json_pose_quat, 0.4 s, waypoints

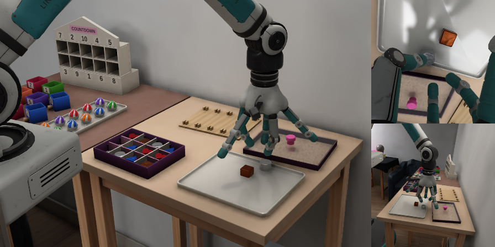R 535 -318 64, 0 1 -100, 71 71 0, 41, tips 0 -28 147, 113 -37 129, 17 23 147, -17 23 147, -111 -36 131. Camera -480 -670 613, 80 43 -42, 46 -89 -4
{"arm": {"position": [0.535, -0.318, 0.064], "rotation": [0.004, -0.383, -0.924, -0.003], "gripper": 0.041, "thumb": [0.000, -0.028, 0.147], "index": [0.113, -0.037, 0.129], "middle": [0.017, 0.023, 0.147], "ring": [-0.017, 0.023, 0.147], "little": [-0.111, -0.036, 0.131]}}

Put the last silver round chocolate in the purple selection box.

{"arm": {"position": [0.535, -0.333, 0.053], "rotation": [0.001, -0.383, -0.924, 0.000], "thumb": [0.000, -0.029, 0.147], "index": [0.113, -0.037, 0.130], "little": [-0.113, -0.037, 0.129]}}
